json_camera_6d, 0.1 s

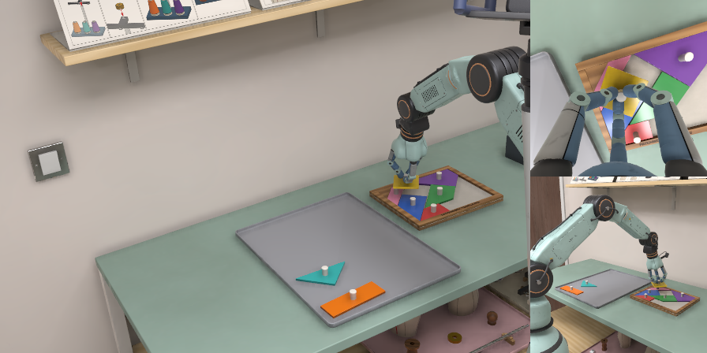R 389 -4 1914, 3 71 71, 94 22 -26, 9, tips 0 -9 146, 14 8 145, -11 6 146. Base. Camera 965, -9 -89 -45
{"arm": {"position": [0.389, -0.004, 1.914], "rotation": [0.342, -0.673, 0.656, 0.939, 0.223, -0.261], "gripper": 0.009, "thumb": [0.000, -0.009, 0.146], "index": [0.014, 0.008, 0.145], "middle": [-0.011, 0.006, 0.146]}, "base": [0.000, 0.000, 0.000]}

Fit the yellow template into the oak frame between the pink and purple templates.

{"arm": {"position": [0.416, -0.010, 1.935], "rotation": [0.437, -0.661, 0.610, 0.896, 0.265, -0.356], "gripper": 0.000, "thumb": [0.000, 0.004, 0.138], "index": [-0.003, -0.002, 0.136], "middle": [0.006, -0.004, 0.135]}, "base": [0.000, 0.000, 0.000]}
